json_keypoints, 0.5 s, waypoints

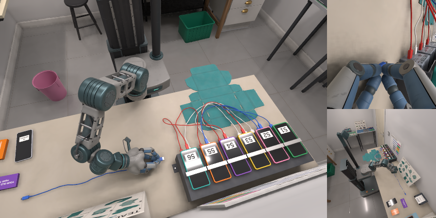R 580 -24 845, 3 77 -64, 72 42 54, 6, tips 0 -12 158, 13 0 158, 0 13 158, -14 0 158. Base. Camera 779 -64 1668, -47 17 -86, 29 96 2
{"arm": {"points": [575.9, -115.5, 921.9, 570.5, -29.3, 837.6, 589.5, -18.2, 851.9], "thumb": [0.0, -12.0, 157.9], "index": [13.1, 0.0, 157.8], "middle": [0.0, 13.1, 157.9], "ring": [-13.6, 0.0, 157.6]}, "base": [0.0, 0.0, 0.000]}

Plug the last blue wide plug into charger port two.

{"arm": {"points": [575.7, -116.1, 922.3, 572.6, -28.5, 839.7, 587.1, -20.0, 850.6], "thumb": [0.0, -1.5, 154.9], "index": [0.4, 0.0, 153.9], "middle": [0.0, 0.9, 153.7], "ring": [-1.9, 0.0, 153.9]}, "base": [0.2, 0.0, -0.001]}
